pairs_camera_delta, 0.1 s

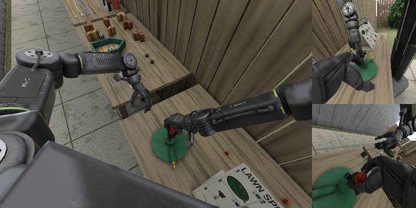R 74 115 626, 1 55 84, -79 -51 34, 36, tips 13 15 104, 20 64 105, 6 64 105, -8 34 52, -18 34 47. L -75 17 643, -21 87 45, -92 -33 22, 53, tips 13 -6 105, 20 -72 105, 5 -72 105, -8 -34 55, -18 -33 50. Base. Camera 770, 0 -55 -83

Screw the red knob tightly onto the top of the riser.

R: position x=+0 y=-1 z=-1 rotation rx=-0.4 ry=-18.5 rz=-27.3 grip=-1 thumb thumb_x=+1 thumb_y=+0 thumb_z=+0 index index_x=+0 index_y=+0 index_z=+0 middle middle_x=+0 middle_y=+0 middle_z=+0 ring ring_x=+0 ring_y=+0 ring_z=+1 little little_x=+0 little_y=+0 little_z=+0 | L: position x=+0 y=+0 z=+0 grip=+1 thumb thumb_x=+1 thumb_y=+0 thumb_z=+0 index index_x=+0 index_y=-1 index_z=+0 middle middle_x=+0 middle_y=+0 middle_z=+0 ring ring_x=+0 ring_y=+0 ring_z=+0 little little_x=+1 little_y=+0 little_z=+0 | base forward=+0 left=+0 turn_left=+0.0
